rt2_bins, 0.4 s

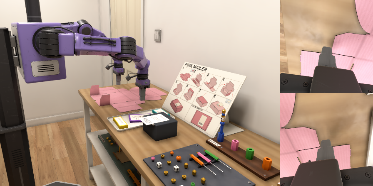R 580 -99 43, -1 -2 -100, -11 -99 2, 0. L 623 299 43, -1 3 -100, -11 -99 -2, 0. Base. Camera -116 -1159 474, 51 80 -30, 84 -54 0

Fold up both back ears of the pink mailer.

0 128 128 128 128 128 128 255 128 128 128 128 128 128 255 128 128 128
